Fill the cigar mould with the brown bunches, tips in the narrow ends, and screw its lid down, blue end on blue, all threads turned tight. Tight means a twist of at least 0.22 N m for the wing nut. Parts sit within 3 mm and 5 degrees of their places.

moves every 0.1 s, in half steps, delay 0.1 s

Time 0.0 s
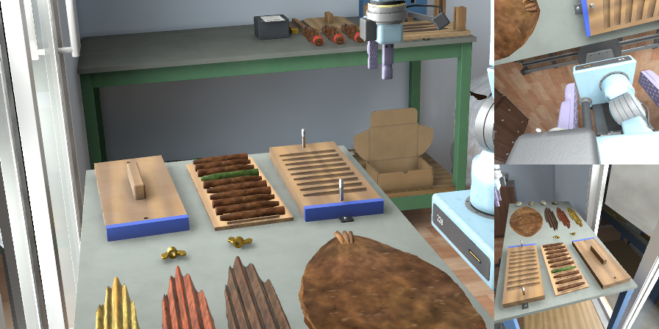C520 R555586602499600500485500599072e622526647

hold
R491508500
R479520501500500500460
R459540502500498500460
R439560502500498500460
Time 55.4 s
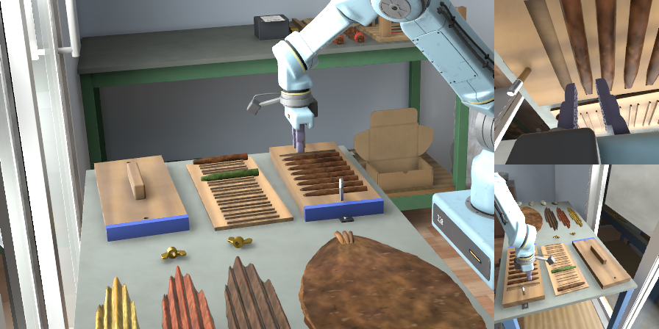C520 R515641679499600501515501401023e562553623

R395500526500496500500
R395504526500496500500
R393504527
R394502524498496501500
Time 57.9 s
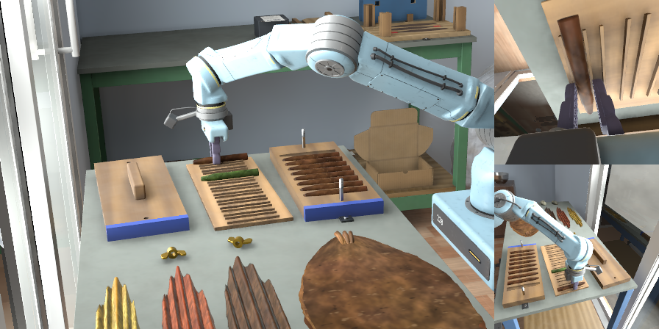C520 R474650688499600501521501402016e538580639

R500500500500500500495
hold
hold
R500500500500500500507
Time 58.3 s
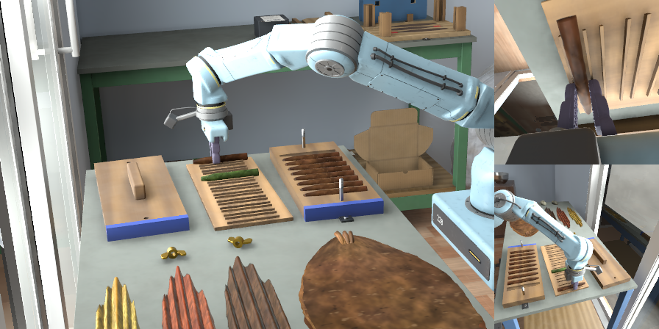C520 R474650688499600501521501402015e538580639

hold
hold
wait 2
R502482499
R506464499
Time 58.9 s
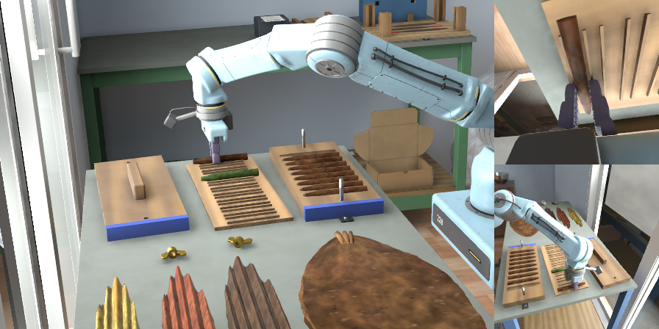C520 R474650688500600501521501402015e538579639

R536456496
R568460494502502499500
R594470493502504499500e550436456
R603486493500504500500e554438459
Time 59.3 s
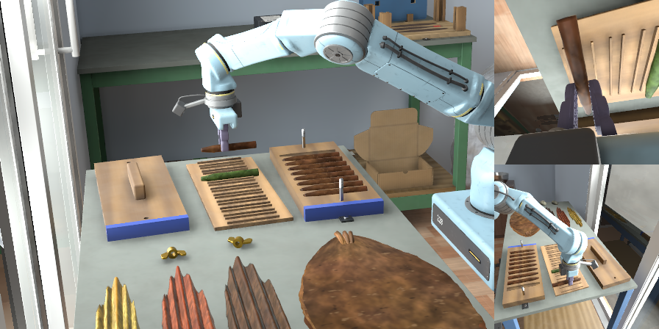C520 R484641687499600502520502402015e546568634

R609492492500504500500e557440466
R612492493499504498500
R609494492501504497500
R603496493502504499500
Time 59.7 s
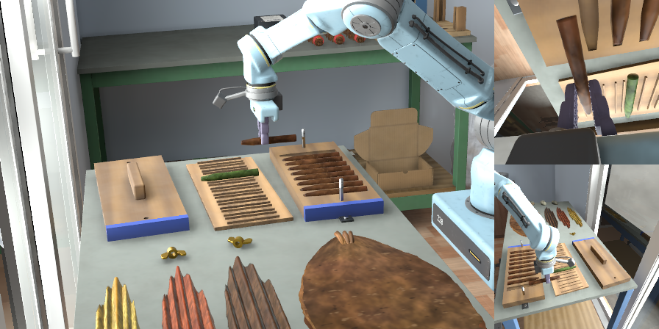C520 R508639685499600501517501402015e559555627

R577496494500504500500
R554496497
R526498499
hold
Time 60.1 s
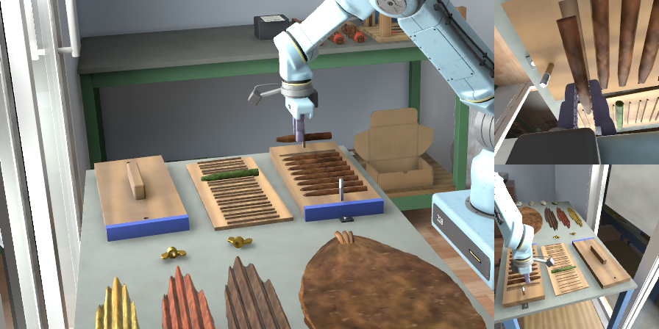C520 R523638684499600501515501401015e566549626

hold
hold
R500516500
R502532499
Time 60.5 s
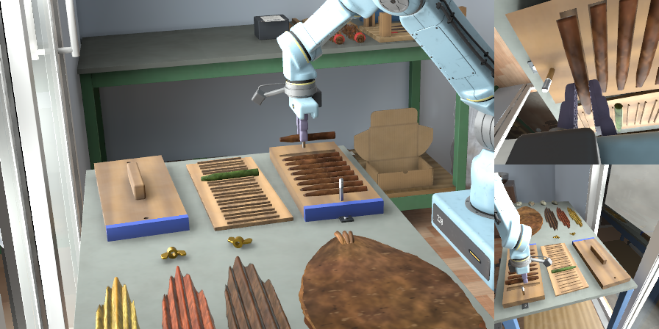C520 R523639684499600501515502401015e566550626

R503540501499502498500
R503536501
R500524500
R500510500501500502510
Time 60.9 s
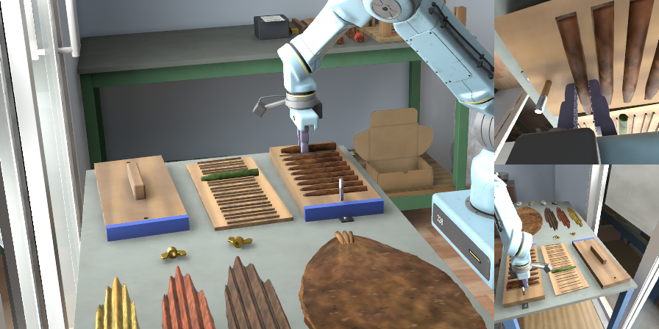C520 R523647684500600501514501401015e562553626

R500502500500500500503
hold
R500502500500500500500
hold
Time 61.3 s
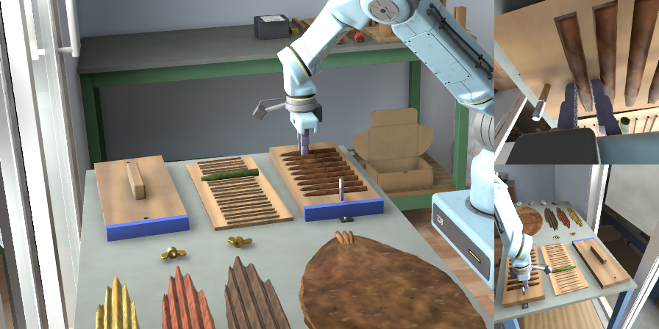C520 R523647684500600501514501401018e562553626

hold
hold
hold
R499486498500498500500
R494468496500490500519
